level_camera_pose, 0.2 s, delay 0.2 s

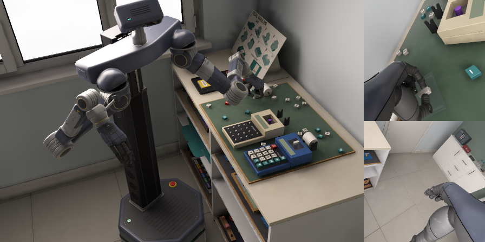R -307 1086 1197, 0 100 0, 74 -1 -67, 96, tips 15 -12 123, 21 106 124, 4 106 125, -13 107 122, -28 104 102. L 301 1364 1884, 0 100 0, -89 0 46, 1, tips 18 -34 106, 20 -56 108, 6 -44 70, -10 -40 62, -21 -40 55. Base. Camera 1406, -4 62 78, 100 7 0
R423771549500600500574499433096t500500500i500500500m500500500r500500500l500500500 L575841721500600500411500546001t500500500i500500500m500500500r500500500l500500500 B500500500

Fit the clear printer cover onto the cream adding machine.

R423772549501600500574499433096 L579826701500600500429500570000t501490494i501513492m500500496r500500496l500500497
